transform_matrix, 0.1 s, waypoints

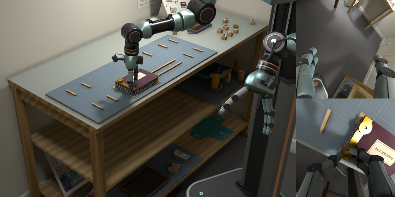R 457 -262 61, 0 0 -100, -52 -85 0, 13, tips 0 -15 145, 12 15 147, -12 14 146. L 380 410 282, 55 31 -77, 80 -44 40, 126, tips 0 75 145, 12 -74 147, -12 -74 147. Base. Camera 1074 1240 1008, -36 -77 -53, -91 41 1
right matrix: 0.854 -0.521 0.001 0.457 -0.521 -0.854 0.002 -0.262 0.000 -0.003 -1.000 0.061; gripper: 0.013; thumb: 0.000 -0.015 0.145; index: 0.012 0.015 0.147; middle: -0.012 0.014 0.146
left matrix: 0.218 0.804 0.554 0.380 0.843 -0.441 0.308 0.410 0.492 0.400 -0.774 0.282; gripper: 0.126; thumb: 0.000 0.075 0.145; index: 0.012 -0.074 0.147; middle: -0.012 -0.074 0.147
base: 0.000 0.000 0.000

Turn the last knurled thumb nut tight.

right matrix: 0.439 -0.899 -0.001 0.457 -0.899 -0.439 -0.001 -0.263 0.000 0.001 -1.000 0.061; gripper: 0.000; thumb: 0.000 0.007 0.134; index: 0.012 -0.002 0.139; middle: -0.012 -0.001 0.140
left matrix: 0.218 0.803 0.555 0.379 0.843 -0.441 0.308 0.409 0.493 0.400 -0.773 0.281
